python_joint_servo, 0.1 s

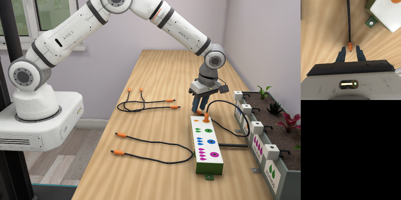R joints -4 47 80 13 62 -131, 662 89 28, -15 19 -97, -79 -62 0, 32. Torso joints 382. Base. Camera 544 -823 464, -7 91 -41, 100 8 0
arm.servo_j([-0.074, 0.823, 1.392, 0.230, 1.079, -2.286])
arm.gripper.move(0.032)
torso.move(0.382)
base.move(0.000, 0.000, 0.000)

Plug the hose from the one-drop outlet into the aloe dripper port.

arm.servo_j([-0.073, 0.833, 1.388, 0.234, 1.070, -2.273])
